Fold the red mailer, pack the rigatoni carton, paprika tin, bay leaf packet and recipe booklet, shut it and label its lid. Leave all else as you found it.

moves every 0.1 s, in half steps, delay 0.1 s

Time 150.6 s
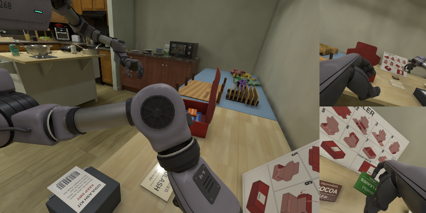C526 R525575287500600500578500438031t515515613i524577612m505545563r488543556l472540551e426544314 L468551449509550414404526505033t515477624i523429625m505429625r487429622l467428609e372499518

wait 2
B500501500
B501506502
B502515504
B503526507
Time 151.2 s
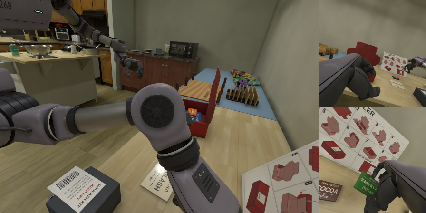C526 R525575288500600500578500438031t515515613i524577612m505545563r488543556l472540551e426544315 L468551449510550414404526504033t515477624i523429625m505429625r487429622l467428609e372499519

R502502506 B503536510
B504546513
B505555515
B506562516
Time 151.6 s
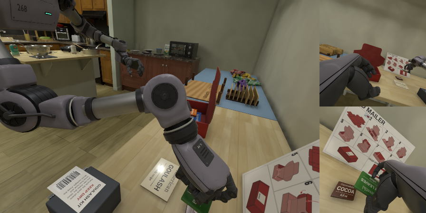C526 R528575305500600500580500440031t515515613i524577612m505545563r488543556l472540551e429544330 L466551465512550414404526502033t515477624i523429625m505429625r487429622l467428609e369499532

B507566517
B507568518
B506570519
B506570520
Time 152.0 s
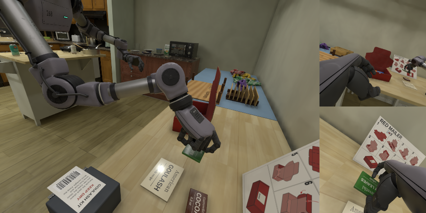C526 R533576340500600500583500444031t515515613i524577612m505545563r488543556l472540551e433544360 L464551497516550415404526497033t515477624i523429625m505429625r487429622l467428609e363499559

B506569519
B506564517
B506558516
B505551514
